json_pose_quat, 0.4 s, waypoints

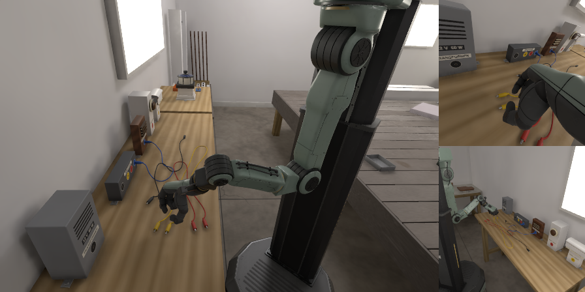R 476 -267 59, 34 -3 -94, -12 -99 -1, 12, tips 22 34 129, 23 79 131, 8 53 90, -14 49 80. Base. Camera 784 193 627, -67 -57 -49, -66 75 4
{"arm": {"position": [0.476, -0.267, 0.059], "rotation": [0.006, 0.983, -0.058, 0.173], "gripper": 0.012, "thumb": [0.022, 0.034, 0.129], "index": [0.023, 0.079, 0.131], "middle": [0.008, 0.053, 0.090], "ring": [-0.014, 0.049, 0.080]}, "base": [0.000, 0.000, 0.000]}

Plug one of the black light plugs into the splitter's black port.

{"arm": {"position": [0.425, -0.400, 0.061], "rotation": [-0.029, 0.971, 0.165, 0.170], "thumb": [0.022, 0.035, 0.129]}}
